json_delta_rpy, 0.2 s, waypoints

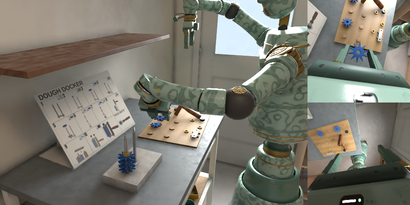R 495 -120 361, 0 0 -100, 0 -100 0, 110. L 487 362 142, 1 -62 -78, -100 -3 0, 55. Base. Camera 179 1216 552, 34 -87 -36, -93 -36 -1

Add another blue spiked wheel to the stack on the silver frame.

{"right": {"position": {"x": 0.2, "y": -0.2, "z": 0.0}}, "left": {"position": {"x": 6.9, "y": 49.3, "z": 26.0}, "rotation": {"roll": -0.2, "pitch": -0.1, "yaw": 13.0}, "grip": 0.42}, "base": {"forward": -0.1, "left": 0.0, "turn_left": 0.0}}
